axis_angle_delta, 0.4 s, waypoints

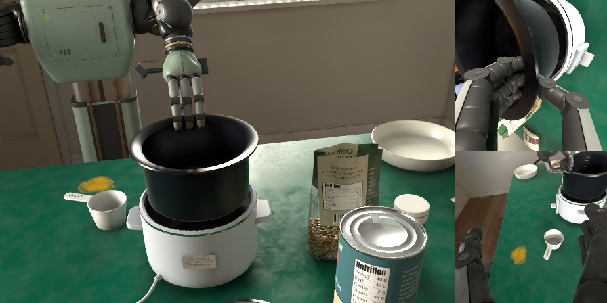R 568 -111 361, -4 94 -33, 100 2 -8, 126, tips 0 -75 145, 23 74 147, 0 74 147, -23 74 147. L 697 270 266, 59 2 -81, -81 -3 -59, 0, tips 0 6 142, 23 -13 145, 0 -8 147, -23 -13 146. Camera 1586 241 679, -87 10 -48, 14 99 -4

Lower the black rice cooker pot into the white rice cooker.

right position: 0.0 0.0 0.0; rotation: 0.01 -1.00 0.01 0.1
left position: -0.1 0.0 -2.8; rotation: 0.06 1.00 -0.08 0.2; thumb: 0.0 -1.4 -0.6; index: 0.0 1.4 -0.7; middle: 0.0 2.2 -1.3; ring: 0.0 1.6 -0.8
